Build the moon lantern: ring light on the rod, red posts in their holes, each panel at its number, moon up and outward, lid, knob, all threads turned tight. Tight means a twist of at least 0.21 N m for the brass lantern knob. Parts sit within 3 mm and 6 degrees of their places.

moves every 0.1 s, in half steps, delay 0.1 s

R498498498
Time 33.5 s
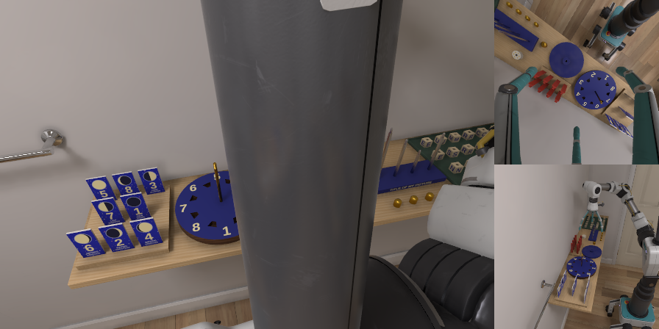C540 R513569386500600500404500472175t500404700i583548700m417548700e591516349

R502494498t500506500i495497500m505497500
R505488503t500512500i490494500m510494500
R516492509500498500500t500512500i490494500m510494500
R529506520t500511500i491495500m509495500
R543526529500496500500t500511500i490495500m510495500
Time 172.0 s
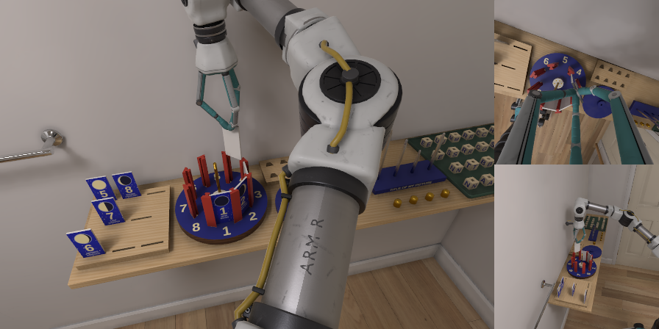C540 R483591401506600505600494500000t500494697i507504699m495501698e523541322

R499552496
R498564498
R498570498
R498572498
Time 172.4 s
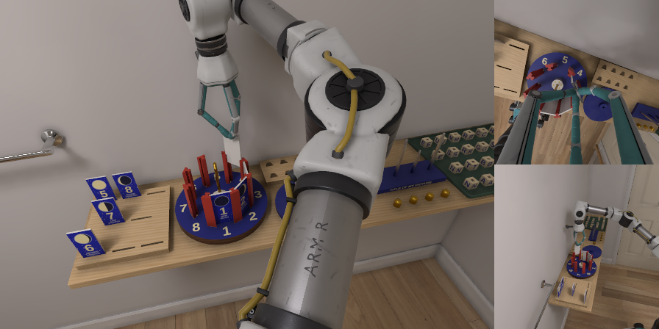C540 R483599400506600505600494500000t500494697i507504699m495501698e525544322

R499570496
R499564496
R499550496
R498534498
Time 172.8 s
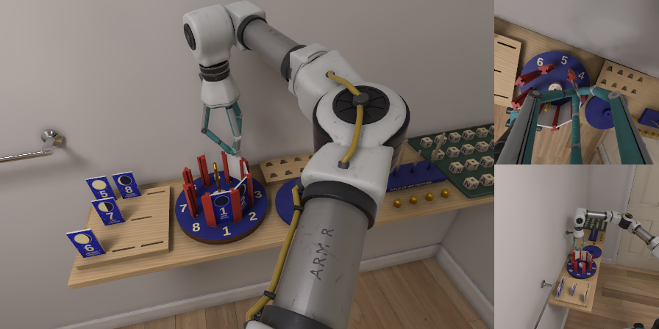C540 R483611401506600505600494500000t500494697i507504699m495501698e528549323

R498518498
hold
hold
hold
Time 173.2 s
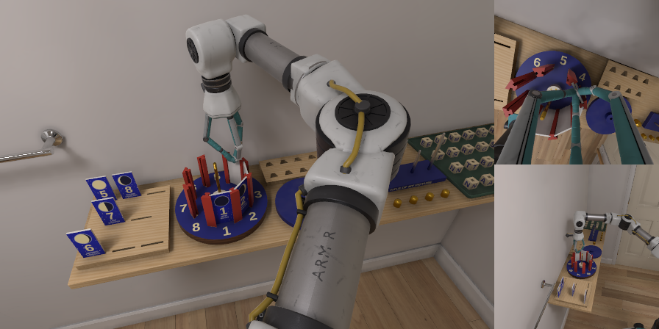C540 R483616401506600505600494500000t500494697i507504699m495501698e529552323

Rt500512495i481488491m517492492
R498500498t500504499i493496498m506497498
Rt500499500i501500500m499500500
R499498496t500499500i501500500m499501500
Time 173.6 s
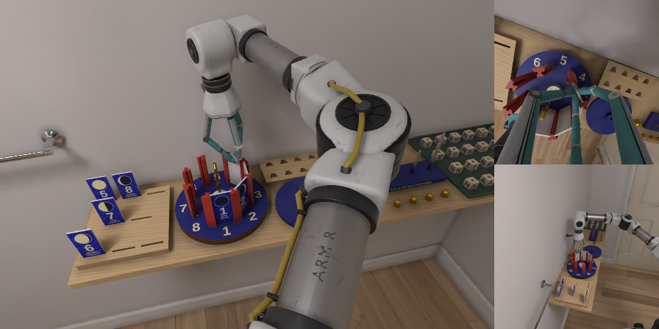C540 R483616401506600505600494500001t500494698i508505700m495501698e529552323

R498492498t500498500i501500500m499501500
R498482498t500498500i501501500m498501500
R496466497t500494500i505503499m494504500
R489452494500498500500t500487501i510506499m488508500
R464442488500492500500t500489501i509505500m490508501
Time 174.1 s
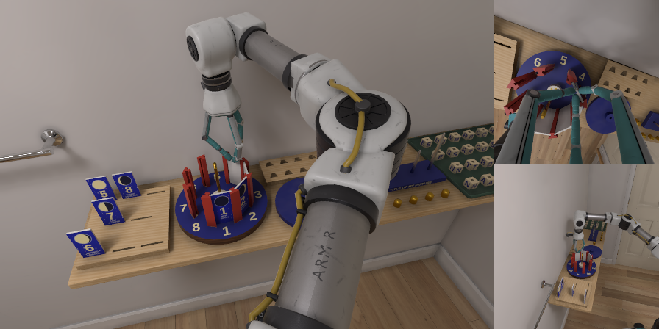C540 R483614401506600505600494500009t500490698i511507699m491503698e529551323

R433444480500484500500e461472510
R396464471498476500500t500498501m498502501e446476515
R366488465498470500500
R348508463498466502500
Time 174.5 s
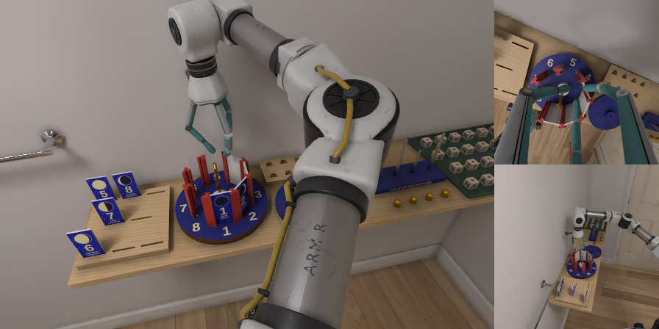C540 R474606398506600505600494507031t500478699i519512699m481511699e524546324

R342516466500464502500
R341516468499464504500
R340514471499462504500
R339516479499462504500
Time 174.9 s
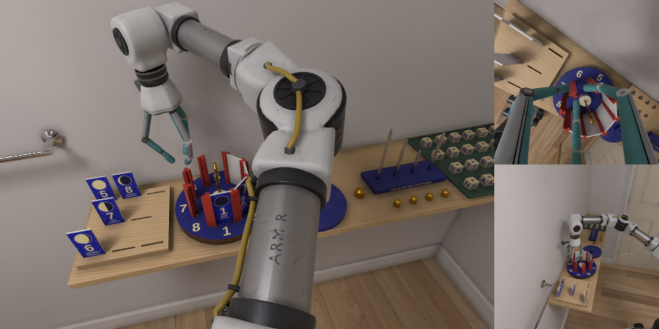C540 R448608393504600505596495527031t500478699i519512699m481511699e510546329

R337516487500462502500
R338518493500464502500
R339516498500464502500
R349516500502466502500
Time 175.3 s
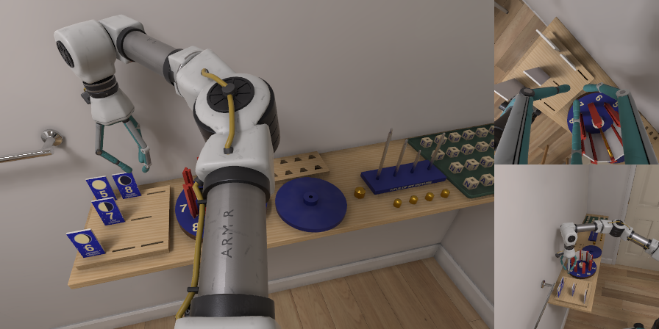C540 R421611391502600505588496547031t500478699i519512699m481511699e490548332

R365514501502470502500
R398516500502478502500
R433516501502484502500
R465512499
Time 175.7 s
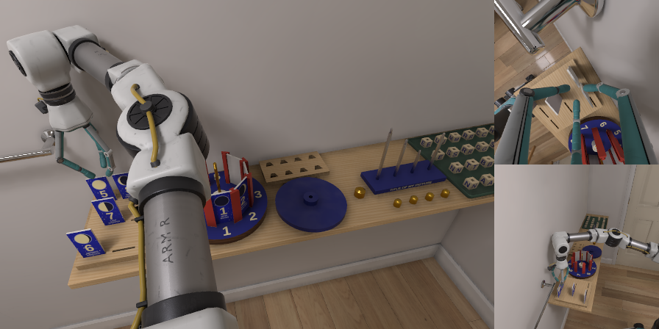C540 R398614392500600504578497562031t500478699i519512699m481511699e466552331

hold
hold
hold
hold
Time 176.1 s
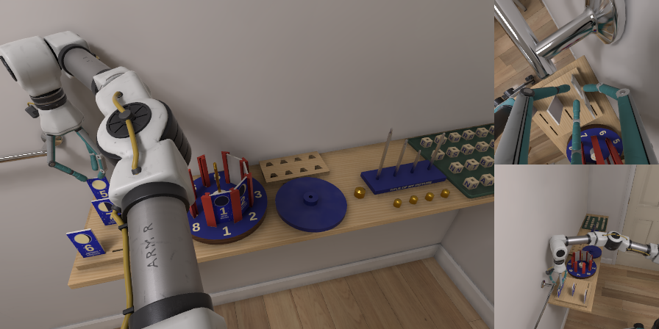C540 R393616392499600505576497565031t500478699i519512699m481511699e462554331

R498510498t500505500i496497500m504498500
R498520498
R498528498t500505500i496497500m504498500
R501524496t500505500i496498500m504498500
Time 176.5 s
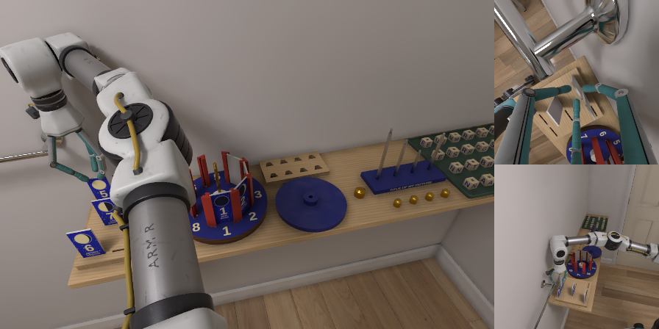C540 R393617392499600505576497565024t500482700i516509699m484509699e462554331

R501516496t500505500i496498500m504498500
Rt500505500i496498500m504497500
Rt500505500i496497500m504497500
Rt500505500i496498500m504498500
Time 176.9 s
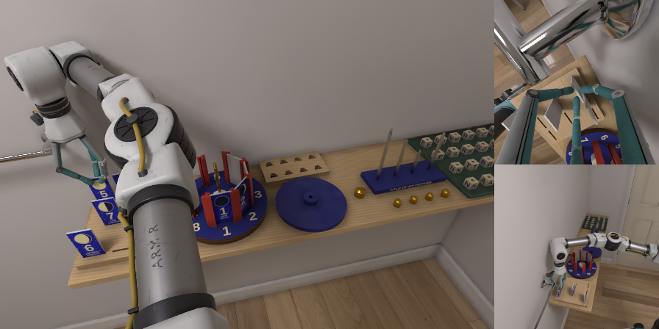C540 R393621392499600505576497565013t500488699i512507699m489507699e463556331

Rt500505500i496498500m504498500
Rt500501500i499500500m504498500
Rt500499500m504498500
R499496496m505497500
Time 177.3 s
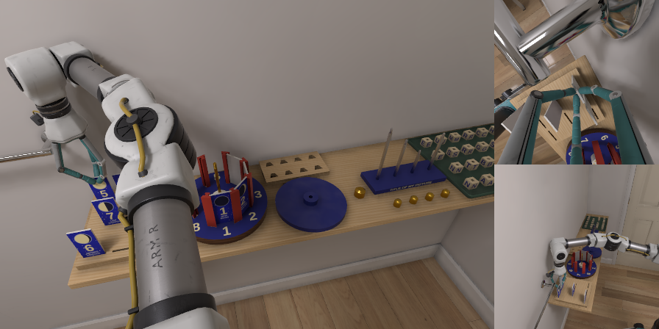C540 R393621392499600505576497565005t500493700i509506700m493504700e463556331

R499486496t500506498i493496497m505497497
R499474496t500514495i483490493m514492493
R498458498t500520492i475485488m522488488
R498444498t500520491i474485487m524487487
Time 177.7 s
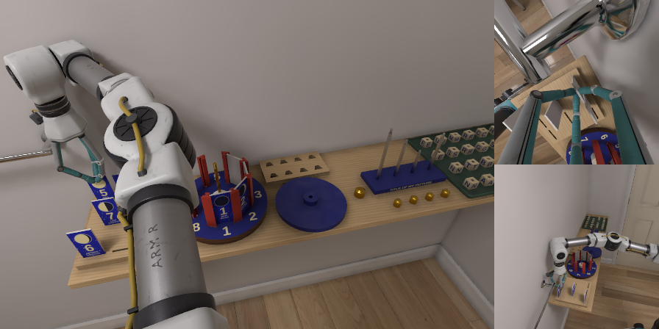C540 R393619392499600505576497565001t500494699i508505699m495502699e463555331

R499422496
R499404496i475484487
R501394496
R499400496
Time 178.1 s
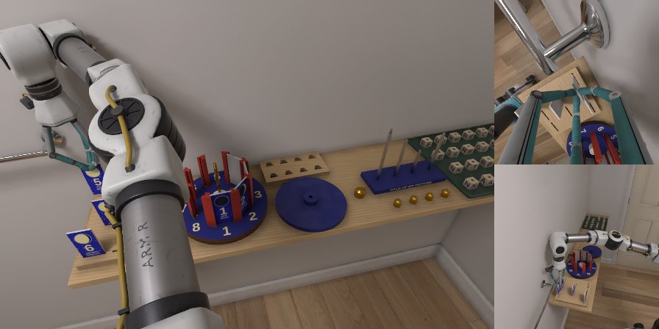C540 R393608392499600505576497565000t500496698i507505699m496502699e460550329

R499418496
R499440494
R499466494
hold
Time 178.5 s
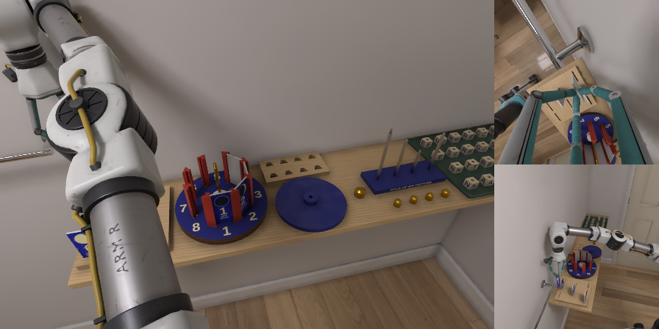C540 R393593392499600505576498565000t500496698i508505699m496502699e452545325

hold
R501498496
hold
hold
R513498484500512500500
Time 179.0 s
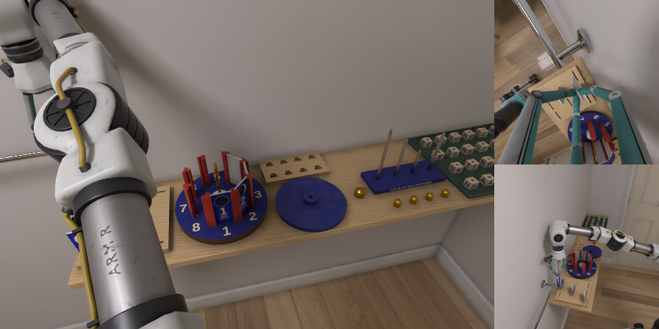C540 R393592392499600505576497565000t500496698i508505699m496502699e451544324

R528496473500528502500
R555494458498554502500
R577492451497576504500e634474525
R593490456495596503500
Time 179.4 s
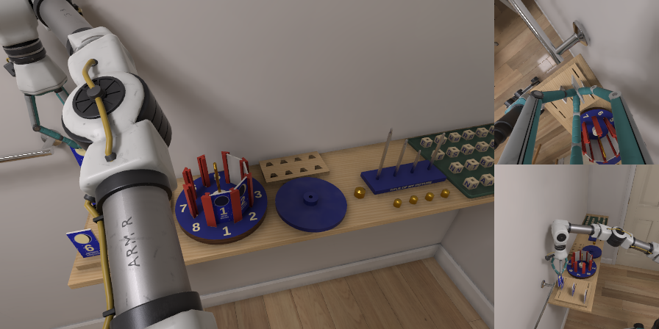C540 R397591390499600505584498554000t500496698i508505699m496502699e461542327

R601488467495608505500
R602490488493614503500
R600490508493618503500
R595490524494618501500
